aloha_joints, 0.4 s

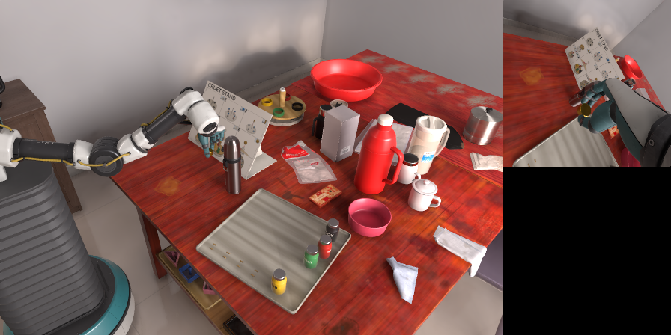R joints 71 25 55 47 -107 -54, 620 -374 327, 0 0 -100, 61 80 0, 23, tips 15 27 124, 24 65 125, 6 65 125, -10 42 56, -22 42 51. Torso joints 341. Base. Camera 155 -1326 1124, 43 64 -64, 83 -56 0
[1.231, 0.441, 0.955, 0.822, -1.859, -0.940, 0.24, 0.015, 0.027, 0.124, 0.024, 0.065, 0.125, 0.006, 0.065, 0.125, -0.010, 0.042, 0.056, -0.022, 0.042, 0.051, 0.341, 0.000, 0.000, 0.000]

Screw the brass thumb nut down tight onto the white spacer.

[1.234, 0.442, 0.948, 0.822, -1.857, -0.945, 0.08, 0.015, 0.037, 0.122, 0.023, 0.060, 0.124, 0.006, 0.060, 0.124, -0.010, 0.043, 0.056, -0.021, 0.041, 0.052, 0.341, 0.008, 0.125, -0.102]
